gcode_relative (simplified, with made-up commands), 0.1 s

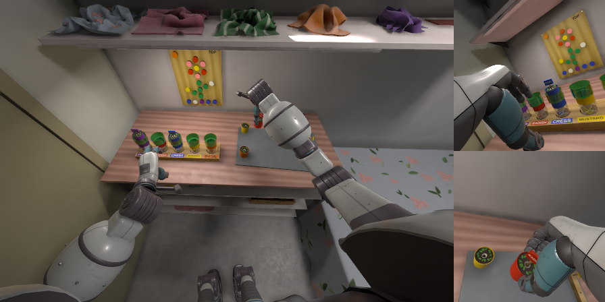R 744 -291 181, -1 -1 -100, 70 -71 0, 44, tips 21 25 153, 34 90 155, 9 88 154. L 513 217 193, 56 0 -83, -80 -26 -54, 80, tips 21 -8 153, 33 -107 154, 9 -108 155. Base. Head -8 53. Camera 122 -11 745, 60 -9 -80, -15 -99 0

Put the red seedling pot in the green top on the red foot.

T1 G91 G1 X14.4 Y24.2 Z4.5 A0.0 B-0.2 C2.1 S29.7
T2 G91 G1 X0.0 Y0.0 Z0.0 A0.0 B0.0 C0.0 S80.0
